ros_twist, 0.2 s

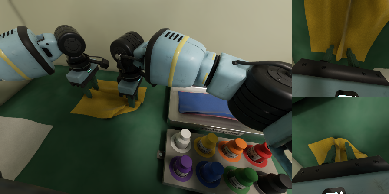R 524 114 28, -1 0 -100, -100 9 1, 30. L 547 295 26, 1 0 -100, -100 7 -1, 41. Base. Head 10 48. Camera 224 14 398, 66 12 -74, 17 -98 0

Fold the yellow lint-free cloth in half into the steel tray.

right_twist: {linear: {x: -0.017, y: -0.002, z: -0.028}, angular: {x: 0.00, y: 0.01, z: -0.05}}
right_gripper: {position: 0.030}
left_twist: {linear: {x: 0.000, y: 0.000, z: 0.000}, angular: {x: 0.00, y: 0.00, z: 0.00}}
left_gripper: {position: 0.041}
cmd_vel: {linear: {x: 0.000, y: 0.000}, angular: {z: 0.00}}
head: {pan: 0.00, tilt: 0.00}
